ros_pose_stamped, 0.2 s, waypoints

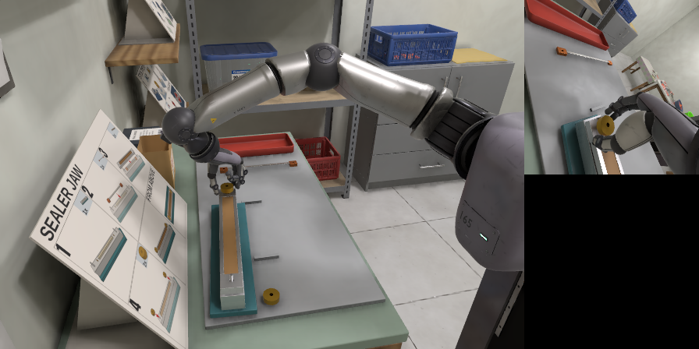R 495 -317 89, 0 1 -100, -88 -48 0, 37, tips 12 14 105, 20 64 106, 5 64 106, -8 34 55. Base. Camera 525 413 544, -13 -85 -51, -99 16 -1
pose: {position: {x: 0.4955, y: -0.3168, z: 0.0887}, orientation: {x: -0.860, y: 0.511, z: 0.001, w: 0.003}}
gripper: {position: 0.0370}
thumb: {thumb_x: 0.0124, thumb_y: 0.0144, thumb_z: 0.1046}
index: {index_x: 0.0202, index_y: 0.0639, index_z: 0.1056}
middle: {middle_x: 0.0053, middle_y: 0.0640, middle_z: 0.1057}
ring: {ring_x: -0.0083, ring_y: 0.0338, ring_z: 0.0554}
base: {forward: 0.0000, left: 0.0000, turn_left: 0.000}

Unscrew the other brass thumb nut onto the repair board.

pose: {position: {x: 0.4946, y: -0.3168, z: 0.0889}, orientation: {x: -0.643, y: 0.766, z: 0.001, w: 0.003}}
gripper: {position: 0.0375}
thumb: {thumb_x: 0.0125, thumb_y: 0.0140, thumb_z: 0.1046}
index: {index_x: 0.0202, index_y: 0.0649, index_z: 0.1055}
middle: {middle_x: 0.0053, middle_y: 0.0641, middle_z: 0.1057}
ring: {ring_x: -0.0083, ring_y: 0.0339, ring_z: 0.0547}
